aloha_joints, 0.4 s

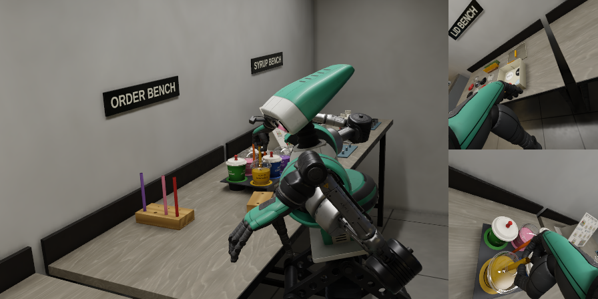R joints 98 139 -70 132 -106 75 -129, 264 -575 185, 2 -3 -100, 57 -82 3, 3, tips 18 32 107, 18 57 108, 6 44 73, -10 40 65, -21 39 58. L joints -44 46 113 121 103 -106 -11, 196 521 260, 0 0 -100, -100 0 0, 96, tips 15 12 123, 21 -106 124, 4 -106 125, -13 -107 122, -28 -104 102. Torso joints 176. Base. Camera 133 1493 751, 13 -96 -26, -99 -12 -5
[-0.773, 0.795, 1.976, 2.114, 1.802, -1.855, -0.190, 1.00, 0.015, 0.012, 0.123, 0.021, -0.106, 0.124, 0.004, -0.106, 0.125, -0.013, -0.107, 0.122, -0.028, -0.104, 0.102, 1.705, 2.420, -1.229, 2.300, -1.854, 1.308, -2.245, 0.03, 0.018, 0.032, 0.107, 0.018, 0.057, 0.108, 0.006, 0.044, 0.073, -0.010, 0.040, 0.065, -0.021, 0.039, 0.058, 0.176, 0.000, 0.000, 0.000]

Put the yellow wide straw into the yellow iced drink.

[-0.773, 0.795, 1.976, 2.114, 1.802, -1.855, -0.190, 1.00, 0.015, 0.012, 0.123, 0.021, -0.106, 0.124, 0.004, -0.106, 0.125, -0.013, -0.107, 0.122, -0.028, -0.104, 0.102, 1.701, 2.428, -1.256, 2.309, -1.872, 1.285, -2.236, 0.02, 0.018, 0.033, 0.106, 0.018, 0.057, 0.107, 0.006, 0.044, 0.073, -0.010, 0.040, 0.065, -0.021, 0.039, 0.058, 0.176, 0.000, 0.000, 0.000]
